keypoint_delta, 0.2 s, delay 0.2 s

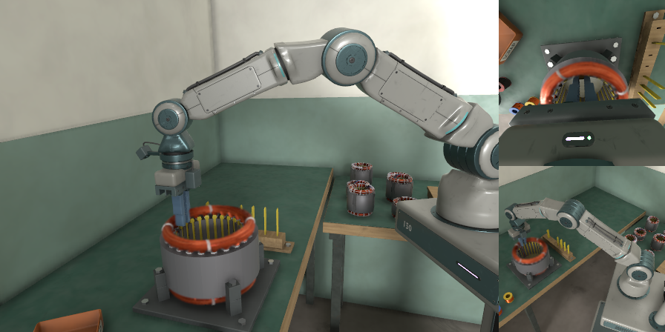R -158 300 673, -1 100 0, 32 0 95, 9. Base. Camera 459, -1 27 96, 100 4 0

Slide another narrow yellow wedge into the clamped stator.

R500498500496501486505501515 B500500500
